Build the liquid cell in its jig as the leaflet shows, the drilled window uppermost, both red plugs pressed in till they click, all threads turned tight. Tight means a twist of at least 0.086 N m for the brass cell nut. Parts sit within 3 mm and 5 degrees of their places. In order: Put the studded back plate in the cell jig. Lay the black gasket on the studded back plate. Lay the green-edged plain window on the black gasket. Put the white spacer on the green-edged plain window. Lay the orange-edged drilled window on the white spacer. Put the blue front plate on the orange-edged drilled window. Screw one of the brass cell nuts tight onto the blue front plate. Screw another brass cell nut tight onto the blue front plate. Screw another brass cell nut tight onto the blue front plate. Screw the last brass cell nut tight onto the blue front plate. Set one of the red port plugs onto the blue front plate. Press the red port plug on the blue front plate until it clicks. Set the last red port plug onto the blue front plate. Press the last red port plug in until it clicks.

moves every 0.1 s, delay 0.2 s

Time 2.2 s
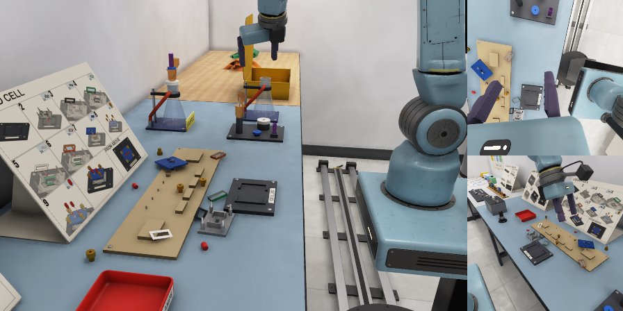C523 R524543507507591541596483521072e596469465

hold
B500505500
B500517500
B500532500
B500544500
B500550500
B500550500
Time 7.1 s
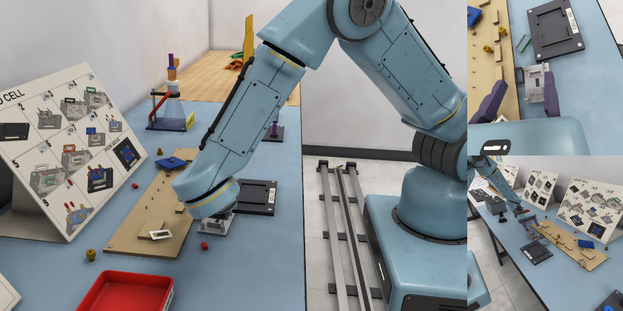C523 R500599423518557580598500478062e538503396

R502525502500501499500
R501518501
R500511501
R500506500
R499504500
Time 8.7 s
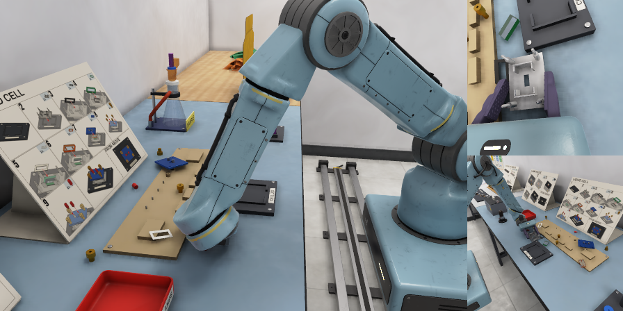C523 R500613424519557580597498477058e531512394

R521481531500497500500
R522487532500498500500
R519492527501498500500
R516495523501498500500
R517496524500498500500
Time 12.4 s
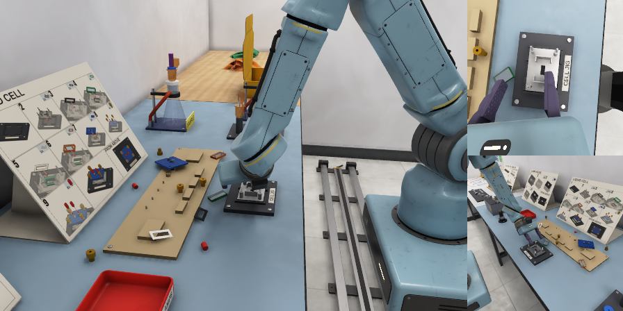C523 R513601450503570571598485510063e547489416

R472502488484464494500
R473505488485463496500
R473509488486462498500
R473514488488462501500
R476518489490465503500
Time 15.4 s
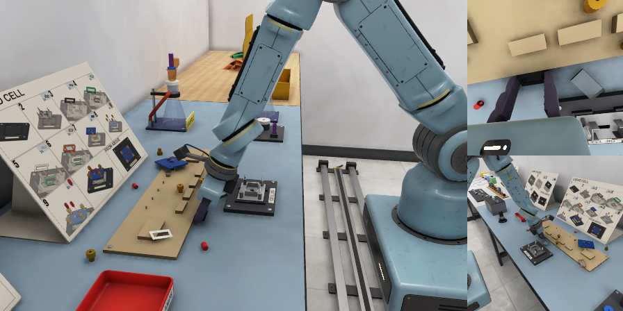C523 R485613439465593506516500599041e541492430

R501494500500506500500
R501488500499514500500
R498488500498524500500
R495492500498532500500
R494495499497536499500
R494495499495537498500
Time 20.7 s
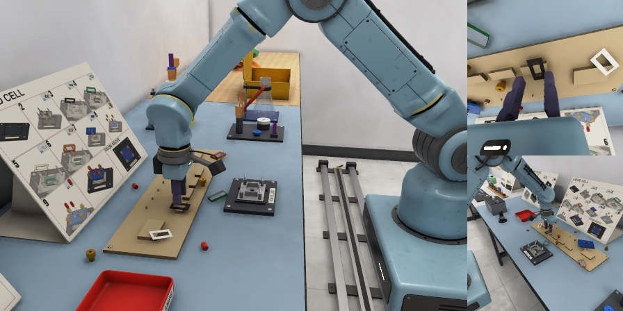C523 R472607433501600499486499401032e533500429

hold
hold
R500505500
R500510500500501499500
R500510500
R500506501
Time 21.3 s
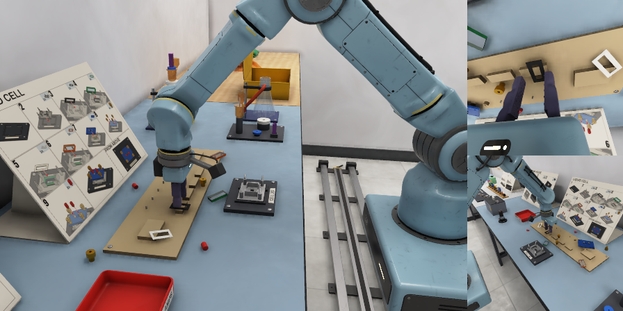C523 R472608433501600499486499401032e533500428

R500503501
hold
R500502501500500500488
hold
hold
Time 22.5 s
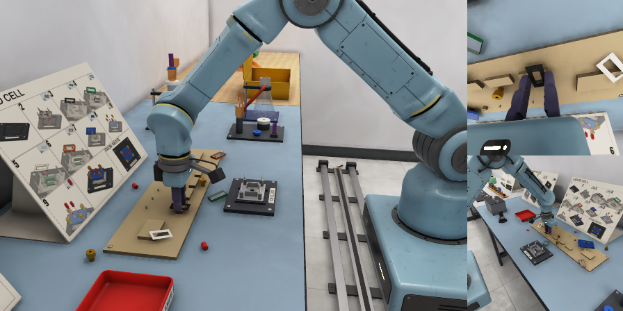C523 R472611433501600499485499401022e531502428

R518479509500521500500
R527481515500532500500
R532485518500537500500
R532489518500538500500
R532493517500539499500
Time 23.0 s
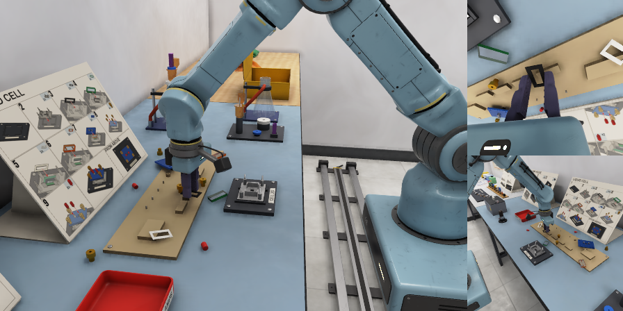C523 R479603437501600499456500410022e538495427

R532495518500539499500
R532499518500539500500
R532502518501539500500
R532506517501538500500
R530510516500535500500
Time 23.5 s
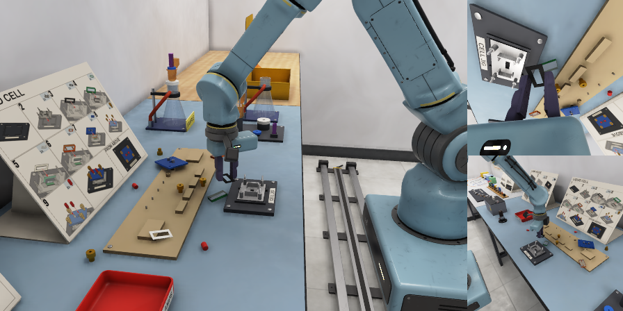C523 R496599447501600499407500463022e548487426

R519513511500523500500
R508514505500510499500
R503511502500503499500
R501505501
R500502500
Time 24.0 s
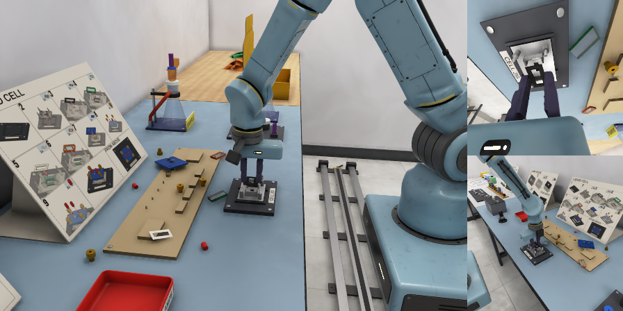C523 R509604454501600500401501513022e549487425

hold
hold
hold
R500502500500501500500
R501503500
R501504500
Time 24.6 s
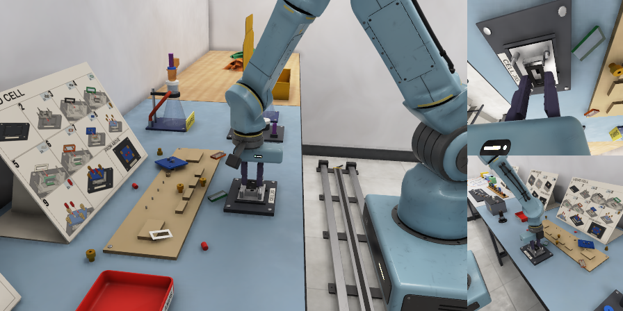C523 R509606454501600500401501514022e548487426

R500504500499500500500
R500505500
R500506500
R500506500
R500506500
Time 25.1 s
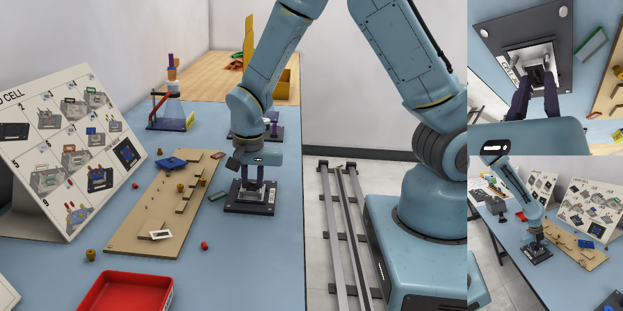C523 R509608455501600499401501515022e546488427

hold
hold
hold
R500501500500500500510
R500501500500500500505
hold
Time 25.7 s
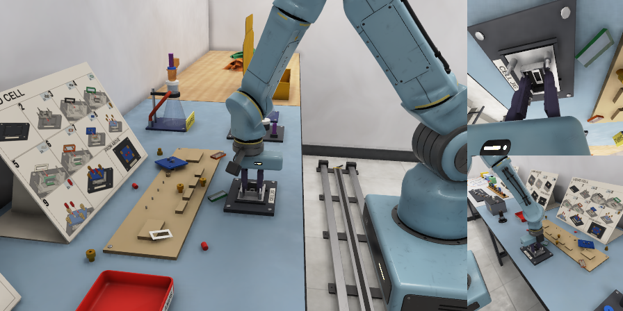C523 R509610454501600499401501515022e545489427

hold
R500499500
R499497500
R496490500500503500500
R493481500500508500500
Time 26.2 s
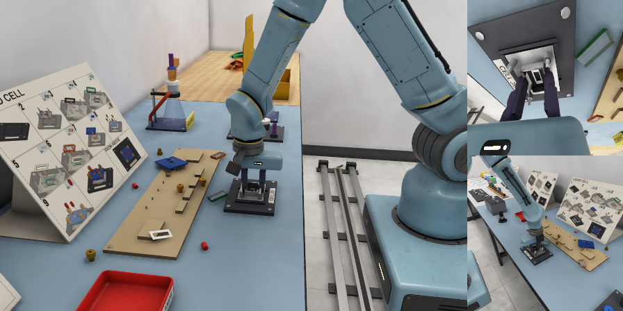C523 R509610454501600499401501515027e545489427

R487479500499517499504
R479484500497528498500
R473492500497534497500
R473498499497536496500
R474505499498536496500
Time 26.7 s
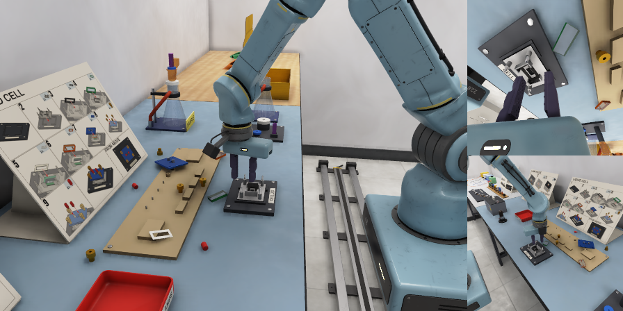C523 R503602454502600497408503540031e546489423

R474513500498535496500
R481516500498526497500
R491516500499513499500
R499512500500504500500
R501508500
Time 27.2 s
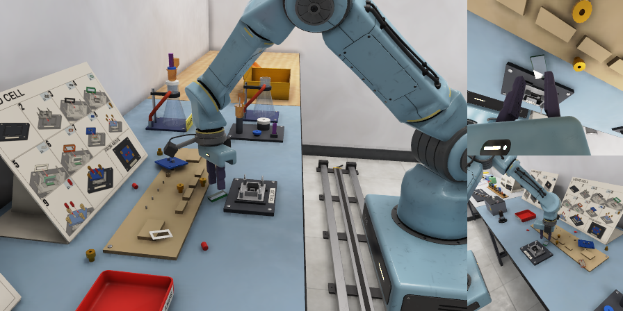C523 R490607454507599491451511587031e534501417

hold
hold
hold
hold
R501505500
R503510500
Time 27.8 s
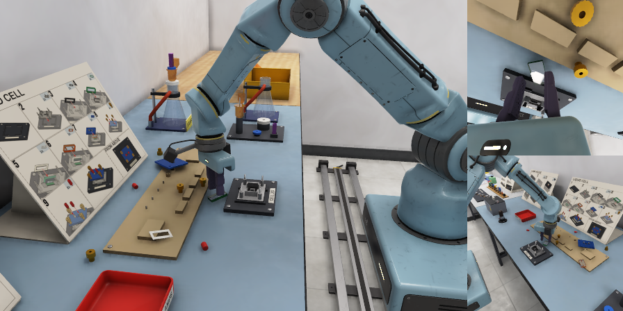C523 R490610454506599491453511587031e532503417

R503509499
R502505499
hold
R500501500
R500500500500500500488
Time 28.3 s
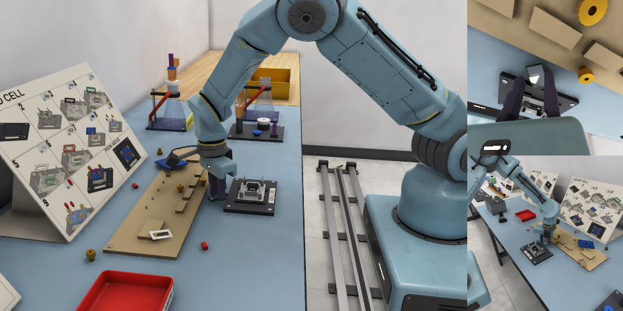C523 R491613454506599491452511587031e530504417

hold
hold
R500500500500500500493
hold
hold
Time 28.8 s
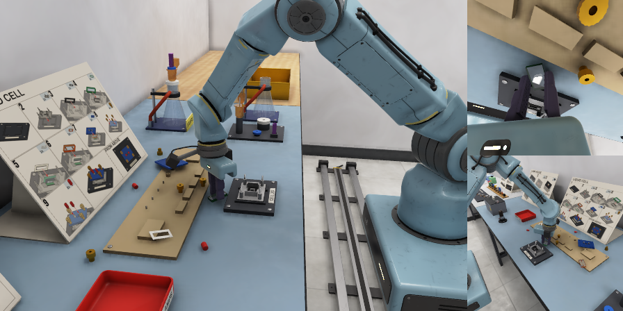C523 R491613454506599491453511587022e530504417

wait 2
R501491500500498501500
R503481500499493502500
R512476500498481504500
R521477501497469506500
R527481501497464508500
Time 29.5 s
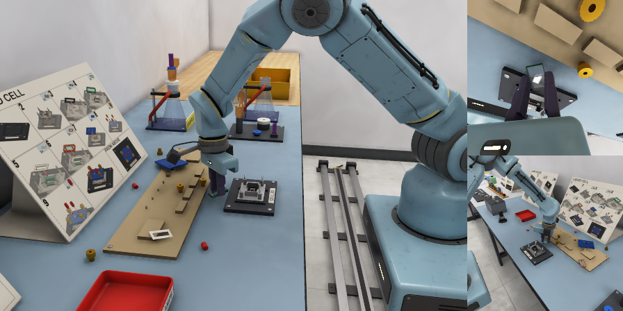C523 R491609454505599490448511585022e533501418

R527488500496463508500
R527496500496463507500
R525503500497465507500
R517509500498477505500
R507513500499490502500
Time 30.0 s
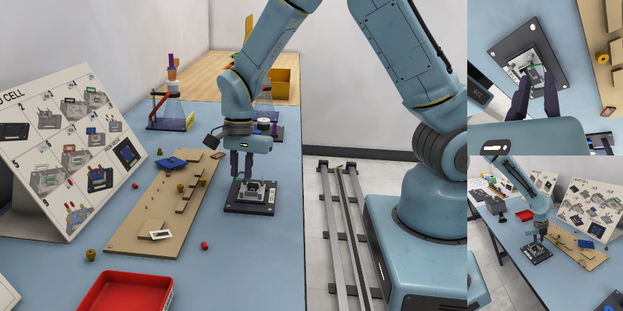C523 R504601454499599484407505535022e548487430

R501511500
R501505500
R501501500500500500500
hold
hold
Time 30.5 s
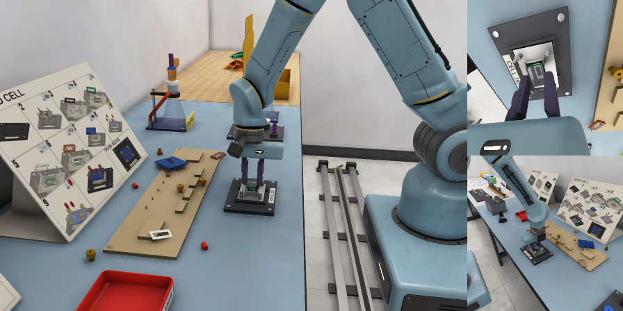C523 R509605454498598482401501514022e548487435

R500502500500500501500
R500503500501501502500
R500504500
R499504499
R499505500
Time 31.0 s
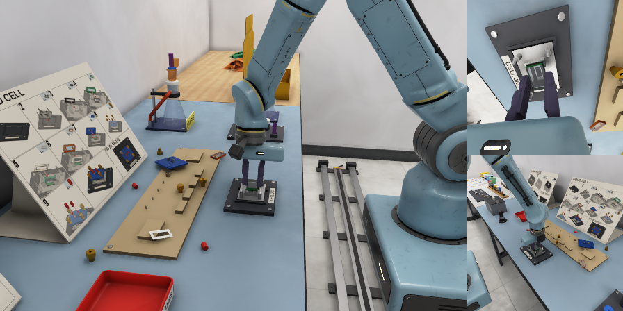C523 R509606454497598482401499515022e548487436

R500505500
R500505500
R500505500
hold
hold
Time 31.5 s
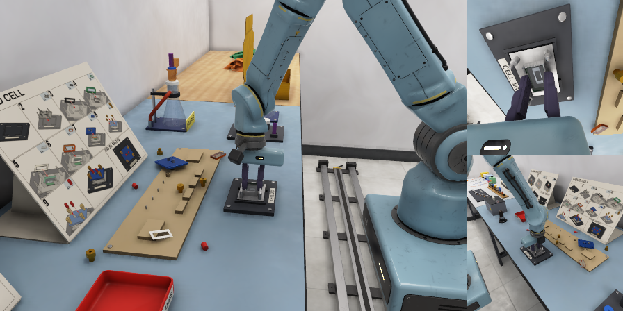C523 R509609454496598483401499515022e547488437

R500501500500500500510
R500501500500500500505
hold
hold
R500499500
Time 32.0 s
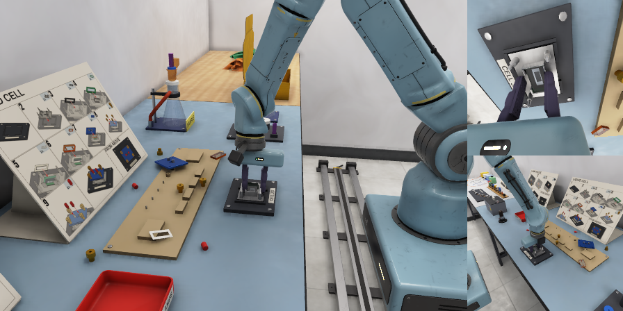C523 R509609454496598482401499515028e546489437

R499496500
R498491499500498500504
R494484494501491500500
R490480488502483501500
R485482481503472501500
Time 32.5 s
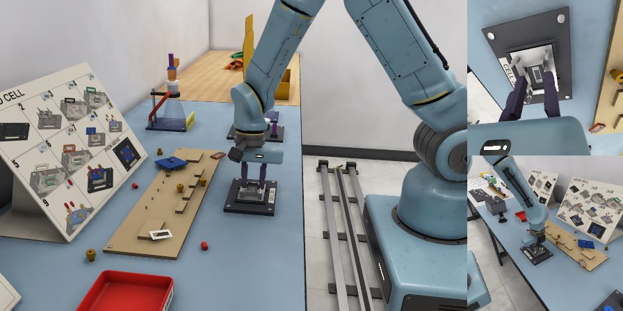C523 R508607454497598483401499512031e547488436

R480486476504464501500
R478491473505461501500
R478493472505461501500
R477495473505461501500
R476497473505461501500
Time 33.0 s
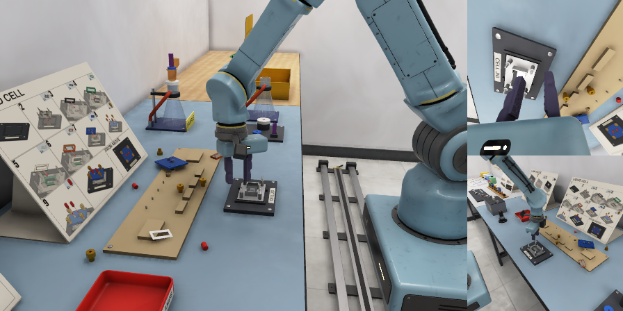C523 R500599443503599488408498461031e550486429

R477499472505461501500
R477501472505461502500
R476503473505461502500
R475504473505461501500
R475506471506462501500
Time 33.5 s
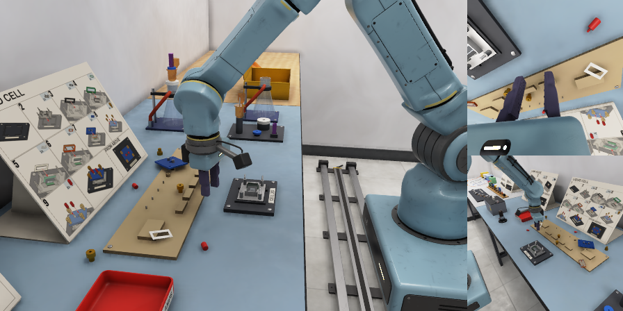C523 R486598427504600501466503406031e545489422

R476508472506463502500
R476511472506463503500
R477515475506467502500
R484516484504479501500
R491515493501491501500
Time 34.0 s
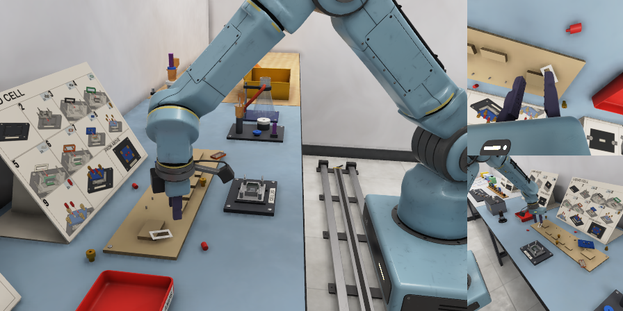C523 R473603411496599513536513408031e538497415

R496510498500497501500
R499505500
R500502500
hold
hold
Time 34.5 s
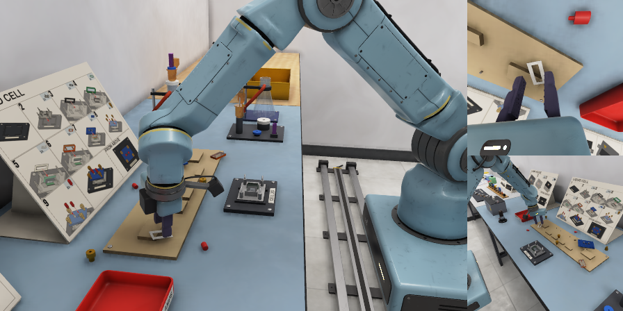C523 R470608408493599514549516414031e534502412

hold
R498505501
R497509501
R497509502
R498505502
R498503501
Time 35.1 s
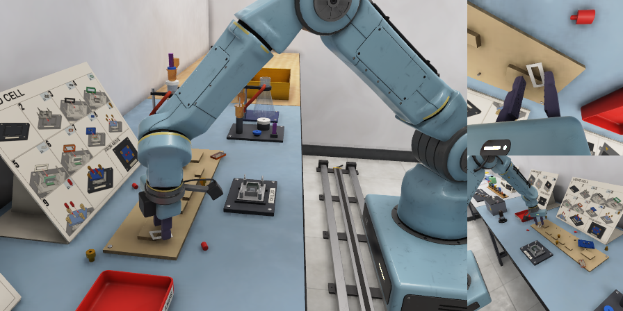C523 R469611408493599514549516414031e532503412

hold
hold
R500500500500500500489
hold
hold
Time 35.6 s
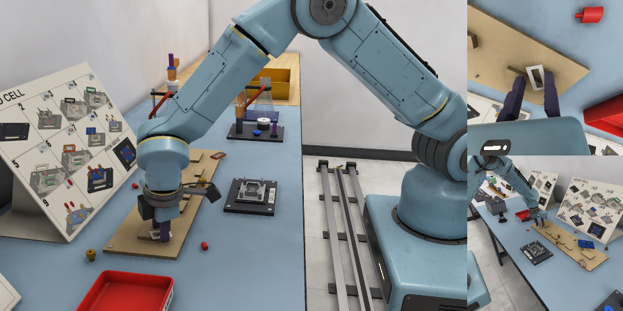C523 R468612409493599514549516414031e531504412

hold
hold
R500502499
R500502499500499500496
hold
hold
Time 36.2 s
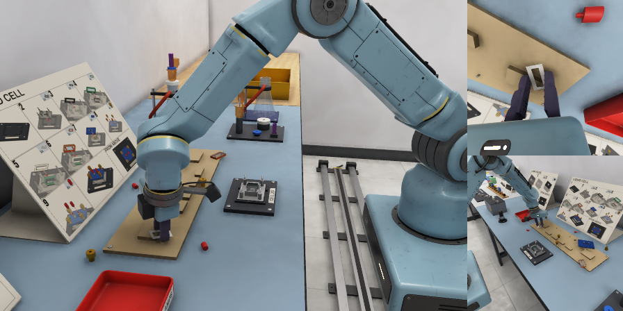C523 R468612409493599515549516414023e532504412

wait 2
R505493502500498499500
R510484506501496499500
R516481514502493498500
R521485520502489497500
R525488524502487496500
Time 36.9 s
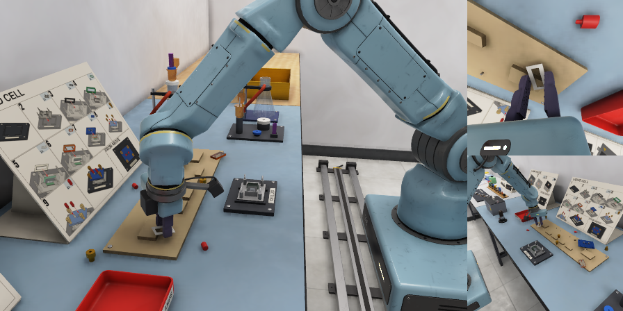C523 R470608410493599515552517416022e534501413

R526489526503487495500
R525492525502486495500
R524494524502486495500
R525494525502487495500
R526495524502487495500
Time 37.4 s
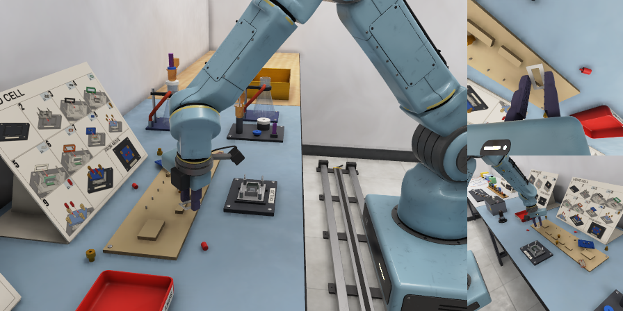C523 R483602423496598518571515431022e542492421

R527497526501485495500
R528498527501485495500
R526499525501486495500
R525500523501486495500
R524502524500486495500
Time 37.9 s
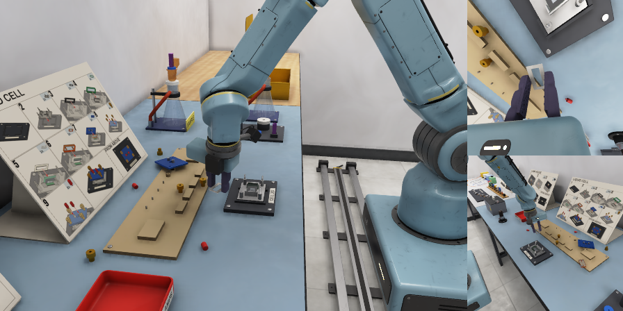C523 R497599437499598520588510453022e550485430

R525504524500487495500
R524506523500487495500
R522508520500488495500
R514511513500492497500
R506513507
